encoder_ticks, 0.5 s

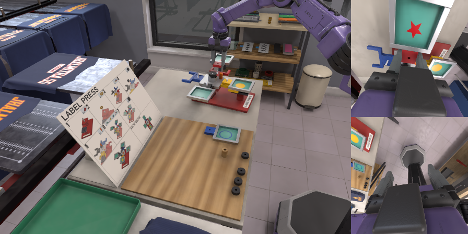R joints 128 20 89 101 89 115 -136, 359 11 389, 0 0 -100, 0 -100 0, 94. L joints 120 4 -16 61 34 -71 -46, 626 364 152, 0 0 -100, -73 -68 0, 39. Torso joints 767. Base. Camera -416 963 693, 76 -27 -59, -35 -93 -4
3506,2271,3057,3201,3064,3360,505,94,3412,2091,1862,2742,2432,1239,1528,39,767,0,0,2048

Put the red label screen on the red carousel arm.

3506,2271,3057,3201,3064,3360,505,94,3390,2094,1866,2730,2429,1253,1521,29,767,0,0,2048
